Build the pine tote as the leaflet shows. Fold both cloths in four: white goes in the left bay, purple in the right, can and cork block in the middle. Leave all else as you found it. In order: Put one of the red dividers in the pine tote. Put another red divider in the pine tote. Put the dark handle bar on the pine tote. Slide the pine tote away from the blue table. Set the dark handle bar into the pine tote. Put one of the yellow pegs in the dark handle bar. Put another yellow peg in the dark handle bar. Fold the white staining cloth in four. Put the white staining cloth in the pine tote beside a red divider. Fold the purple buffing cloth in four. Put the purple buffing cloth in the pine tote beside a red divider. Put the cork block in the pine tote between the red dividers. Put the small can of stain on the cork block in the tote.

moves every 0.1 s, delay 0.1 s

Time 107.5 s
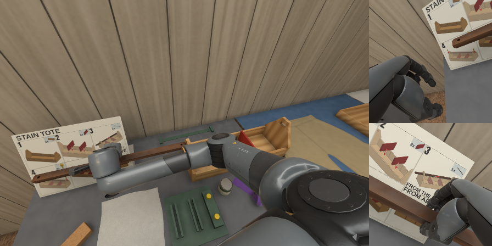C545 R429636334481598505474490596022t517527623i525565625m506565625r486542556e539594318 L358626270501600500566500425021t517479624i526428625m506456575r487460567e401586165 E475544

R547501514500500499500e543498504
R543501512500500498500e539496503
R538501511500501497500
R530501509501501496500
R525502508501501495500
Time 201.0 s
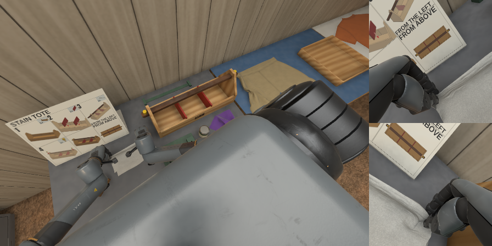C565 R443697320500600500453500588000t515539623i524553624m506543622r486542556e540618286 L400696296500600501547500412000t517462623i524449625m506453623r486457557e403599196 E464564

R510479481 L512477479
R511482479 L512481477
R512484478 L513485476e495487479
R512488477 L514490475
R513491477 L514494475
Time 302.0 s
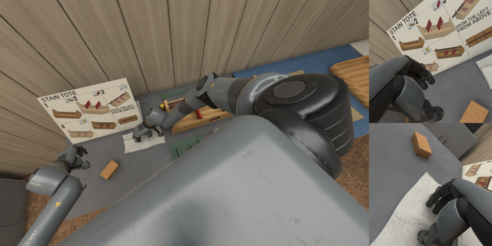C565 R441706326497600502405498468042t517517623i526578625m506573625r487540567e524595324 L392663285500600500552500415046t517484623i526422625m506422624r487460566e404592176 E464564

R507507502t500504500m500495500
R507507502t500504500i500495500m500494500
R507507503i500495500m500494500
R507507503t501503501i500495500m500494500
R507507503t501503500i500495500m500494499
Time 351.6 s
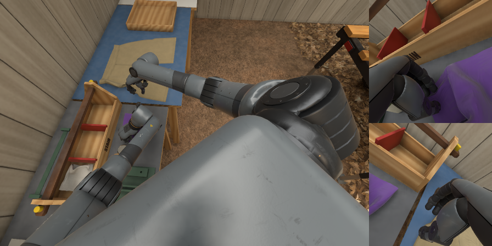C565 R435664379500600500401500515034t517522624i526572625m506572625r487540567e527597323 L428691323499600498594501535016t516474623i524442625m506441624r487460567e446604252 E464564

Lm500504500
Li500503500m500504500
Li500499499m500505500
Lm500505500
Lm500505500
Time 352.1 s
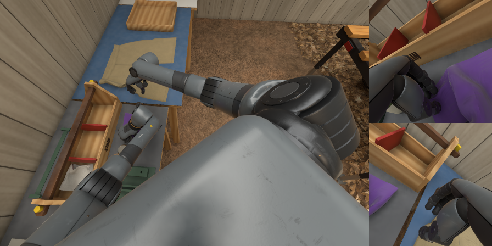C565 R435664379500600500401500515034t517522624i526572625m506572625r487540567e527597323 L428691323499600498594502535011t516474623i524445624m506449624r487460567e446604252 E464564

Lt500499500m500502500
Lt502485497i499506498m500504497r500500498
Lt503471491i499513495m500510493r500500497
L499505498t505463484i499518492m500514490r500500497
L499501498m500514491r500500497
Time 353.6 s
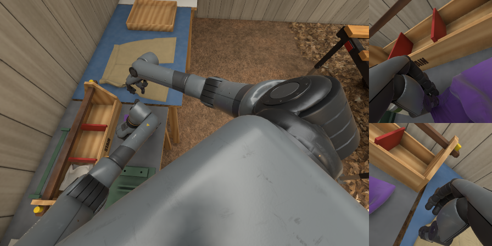C565 R436664379500600500401500515034t517522624i526572625m506572625r487540567e527597322 L429684322499600497594502535000t517464623i524451624m506454624r487458557e438605248 E464564

R500500499 Lr500499499
R493505488500499500500 L500500500501505502500t505465482
R482512472500497500500 L501501500502511504500
R476515461500495500500 L501501499503514506500
R475515459500495500500 L501500497503515506500
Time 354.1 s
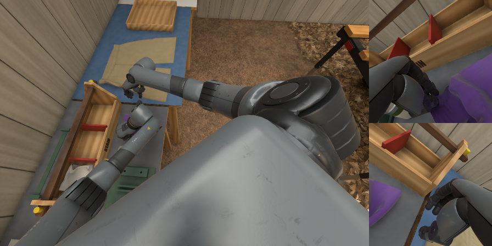C565 R429668369500600500401500511034t517522624i526572625m506572625r487540567e525599319 L429684322494600500597506522000t517464623i524451624m506454624r486457556e435607245 E464564

R475516459500495501500 L501500498503516506500
R476518460500495501500 L502500499503516506500
R482523470500496500500 L502501499503516507500
R490529483 L501501499503516506500
R496524493500499500500 L501501499503515506500
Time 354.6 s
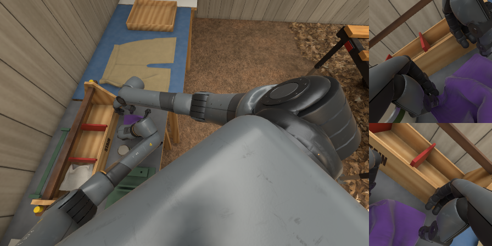C565 R419680352500600500400500504034t517522624i526572625m506572625r487540567e516602312 L429684322483598509598517493000t517464623i524451624m506455624r486457556e429608238 E464564

L501500498504515506500
R500501500 L501500498503511504500
hold
hold
L500500501500500500500
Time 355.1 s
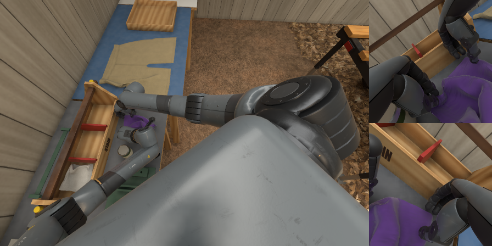C565 R418682351500600500400500503034t517522624i526572625m506572625r487540567e514601311 L429684322479597516595524479000t517464623i524451624m506454624r486457556e425608235 E464564

hold
L500500500
hold
R499500499
hold
hold
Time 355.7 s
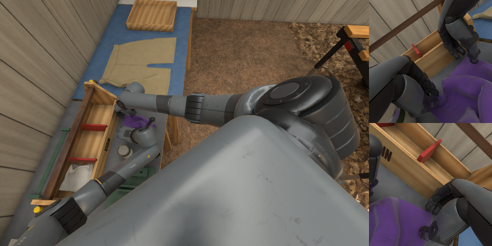C565 R418683351500600500400500503034t517522624i526572625m506572625r487540567e514601311 L429684322479597516595524479000t517464623i524451624m506454624r486457556e425608235 E464564

hold
R503509500501498501500
R505517499502497502500
R504517499502497502500
R502512499
R500509500
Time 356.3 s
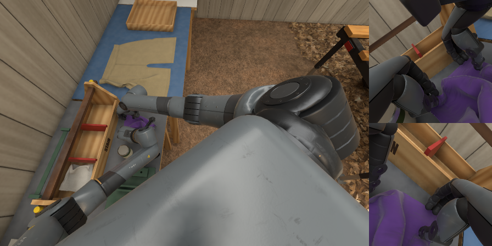C565 R420689351498600502400498500034t517522624i526572625m506572625r487540567e511601310 L429684322479597516595524479000t517464623i524451624m506454624r486457556e425608235 E464564

R500509500
R501510500m500501500
Ri500502500
Rt500503500
Ri500503501m500502501
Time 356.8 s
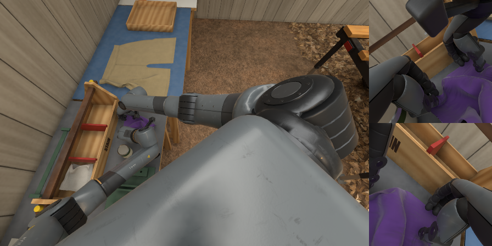C565 R418689352498600503400498500034t517519624i526570624m506571624r487540567e508599311 L428684323479596516595524479000t517464623i524451624m506454624r486457556e424608236 E464564

Rt500503500
Rt500502500i500498501m500497501
Rt500501500i500497501m500496501
Ri500496500m500496500
Ri500495500m500495500
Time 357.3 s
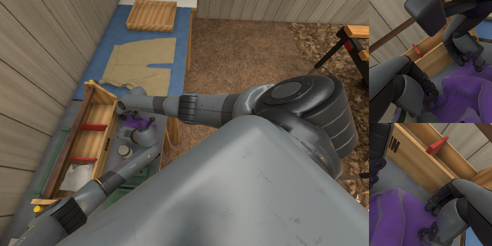C565 R418689352497600503400497500033t517518624i525567625m506567625r487540567e508599310 L429684322479596516595524479000t517464623i524451624m506454624r486457556e424608236 E464564

R505510500i500495500m500495500
Ri500495500m500495500
R505510500499500499500i500495500m500495500
Ri500495500m500495500
Ri500495500m500495500
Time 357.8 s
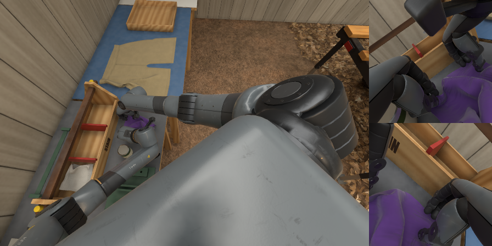C565 R418689352497600503400497499026t516517624i525561625m506560624r487540567e507599310 L429683322479596516595524479000t517464623i524451624m506454624r486457556e424608236 E464564

Ri500499500m500495500
Ri500501500m500495500
Rm500495500
Rm500495500
Rt500502500m500495500
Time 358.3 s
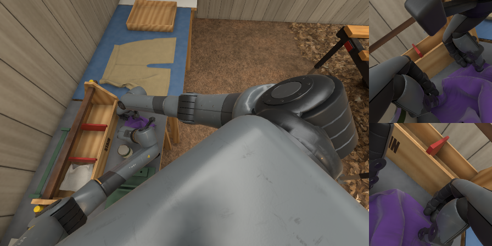C565 R418689352498600503400498499021t517518624i525558624m506552624r487540567e507599310 L429683322479596516595524479000t517464623i524451624m506454624r486457556e424608236 E464564

Rm500495500
Rt501513498i500498499m500497498r500500499
Rt502528494i499491497m500492495r500500497
Rt504540487i499485494m500487491
R503507500t505536486i499485494m500487492r500500497
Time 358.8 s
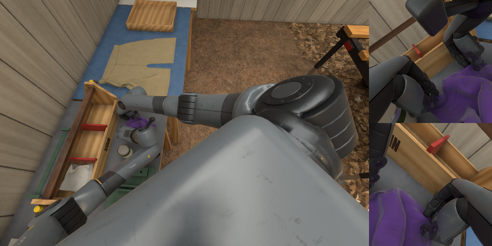C565 R418690352498600503400498500000t517534621i524550621m506545621r487540565e507599310 L429683322479596516595524479000t517464623i524451624m506454624r486457556e424608235 E464564

R502503499t504529487i499488495m500487493r500500497
R502498499t504529487m500486492r500500497
R501492500t504530486i499487494m500485491r500500497
R501485500t504531486i499485494m500485491r500500497
R501481500t504531485
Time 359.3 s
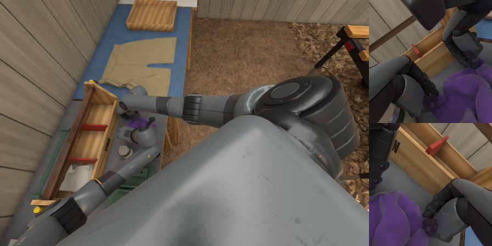C565 R420686351498600502400498500000t517535622i524549622m506545622r487541560e514601310 L429684322479597516595524479000t517464623i524451624m506454624r486457556e425608235 E464564

R501486499t505532485i499484493r500501497
R500493500t505533484i499484492
hold
Rr500501499
hold
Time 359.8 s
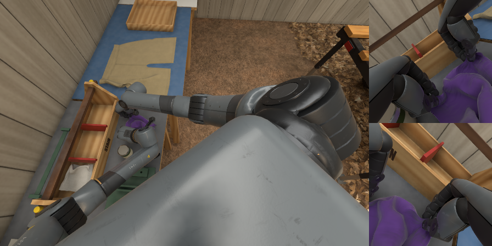C565 R420682351498600502400498500000t517535622i524548623m506545623r487542557e517602311 L429684322479597516595524479000t517464623i524451624m506454624r486457556e425608235 E464564

R500500500i499484492m500485490
R500498500r500501500 L500498500e498496503
R500492500e500492500 L500492500e498490503
R500484500e501484500 L500484500e499483501
R500478500i499484492e502480500 L500478500e499479500
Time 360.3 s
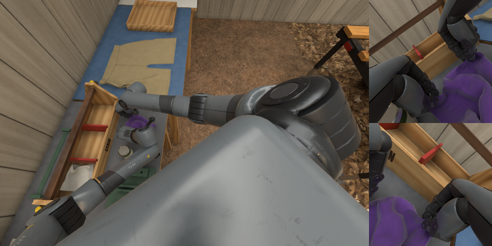C565 R420682351498600502400498500000t517535622i524548623m506545623r486543557e517602311 L429683322479597516595524479000t517464623i524451624m506454624r486457556e424608235 E464564

R500475499e503480501 L500475499e499479499
R501477499e502480500 L500477499e499480499
R501484500t505534483e498479499 L500484500e502480501
R499492500i499484492e496485499 L500492500e503487502
L500498500
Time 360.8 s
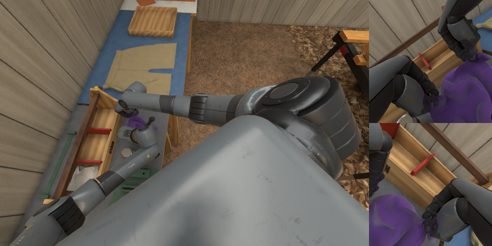C565 R420682351498600502400498500000t517535622i524548623m506545623r486543557e516602311 L429684322479597516595524479000t517464623i524451624m506454624r486457556e424608236 E464564

hold
hold
hold
hold
hold
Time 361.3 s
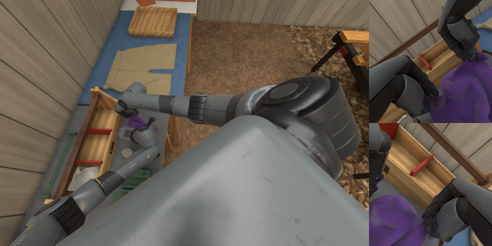C565 R420682351498600502400498500000t517535622i524547623m506545623r486543557e516602311 L429684322479597516595524479000t517464623i524451624m506454624r486457556e424608235 E464564

hold
hold
hold
hold
hold
R505481501497498499500 L500479492501495496500
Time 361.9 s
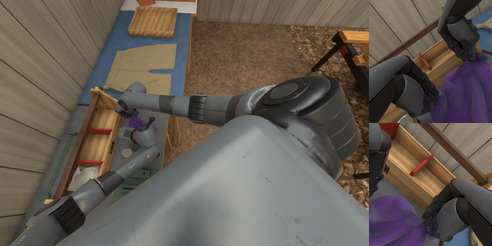C565 R420682351498600502400498500000t517535622i524547623m506545623r486543557e516602311 L429684322479597516595524479000t517464623i524451624m506454624r486457556e424608235 E464564

R510462502494497497500 L500457484502490491500
R514454501494498496500 L500449480501491488500e478497476
R516455497494501495500i499484492 L501451480500495487500e479495476
R519457493494506494500 L500455480499501487500e479494475
R523459489494510492500 L500458480497506487500e478493474
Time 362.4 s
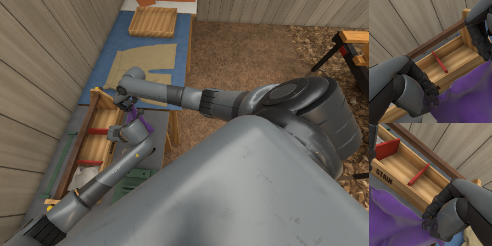C565 R427661350505600491400505500000t517535622i524547623m506545623r486543557e529602317 L430660313498599515599503489000t517464622i524451624m506455624r486457556e413606222 E464564

R525461485495513491500 L500461481497509486500e479491474
R526464483496515491500 L500464482497511486500e480489475
R526470482496516492500 L501471483496513488500e483488478
R525476481496515492500 L503478486496515491500e486489482
R524482481496514493500 L503485488497515493500e488489486
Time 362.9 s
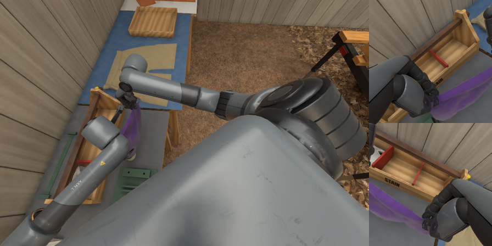C565 R442643340516597480405520525000t517535622i524548624m506545623r486543557e541605315 L431643303523597507593480468000t517463622i524451625m506454624r486457556e403601210 E464564

R523486481496514493500i499483491 L503488490497514494500e488489488
R523488480497515493500 L503490490497514494500
R523490479497515493500 L503490490496516493500
R523491478496515493500 L504491489496517493500
R522491479496515493500 L504491490496517494500
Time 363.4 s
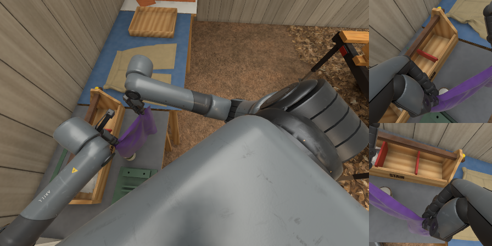C565 R454637329520593469418533547000t517535622i524548624m506545623r486543557e549609309 L433637297535593492577467445000t516463622i524451624m506454624r486457556e397595204 E464564

R522491479497515494500 L504492490496517494500
R521492481497513494500 L503492491496516494500
R514495488498508496500 L502495494498510496500
R505498496499503498500 L500498498
hold
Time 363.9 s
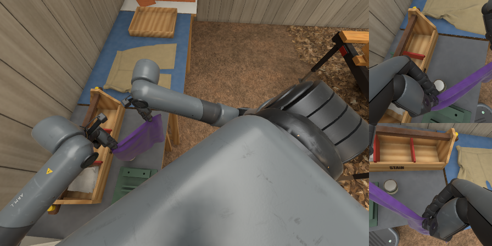C565 R463634321520590461431541560000t517536622i524548624m506545623r486543557e553611303 L435634293539590480560458432000t516463622i524451624m506454624r486457556e394591201 E464564

hold
hold
B500500503
B500500509
L500500499 B500500518
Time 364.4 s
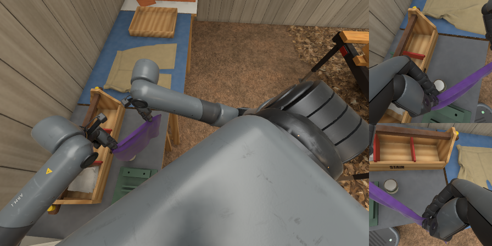C565 R463634321520590461431542560000t517536622i524548624m506545623r486543557e552611303 L434634293539590480560458432000t516463622i524451624m506454624r486457556e394591201 E464564

B500500528
B500500536
R499500499 L498500498 B500500544
B500500550
B500500557
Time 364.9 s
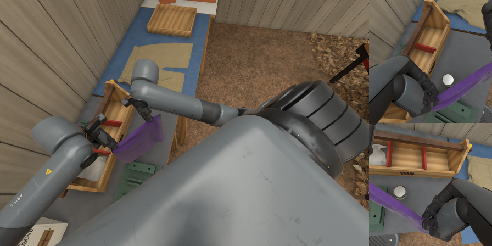C565 R462634320520590461431542560000t517536622i524548624m506545623r486543557e553611303 L434634293539590480560458432000t517463622i524451624m506455624r486457556e394591201 E464564

B500500563
R500500500 B500500568
B500500572
B500500576
R500499500 B500500581
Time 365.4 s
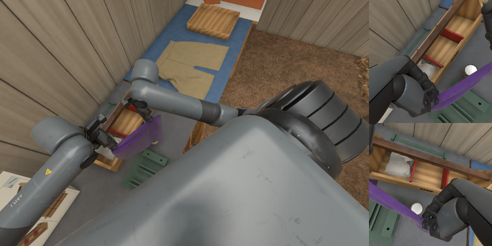C565 R462634320520590461431542560000t517536622i524548624m506545623r486543557e552611303 L434634293539590480560458432000t517463622i524450625m506455623r486457556e394591201 E464564

B500500583
B500500584
R500500499 B500500584
L500500499 B500500583
B500500581
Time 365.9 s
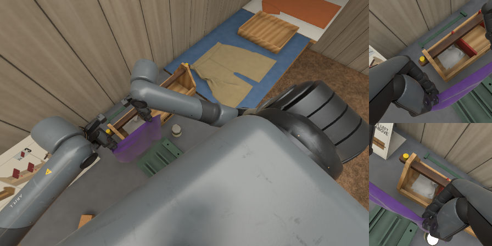C565 R462634320521590461432542560000t517536622i524548624m506545623r486543557e552611303 L434634292539590480560458432000t518462622i524450625m506456623r486457556e394591201 E464564

B500500579
B500500576
B500500572
B500500567
Lm500513491 B500500561
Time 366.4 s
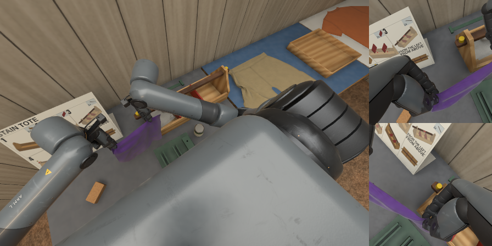C565 R462634321521590461432542560000t516536622i524548624m506545623r486543557e552611303 L434634292539590480560458432000t518461622i524449625m506457622r486457556e394591201 E464564

Lt504468483i498522489 B500500554
R501500501 L501500501 B500500547
B500500540
B500500532
B500500524
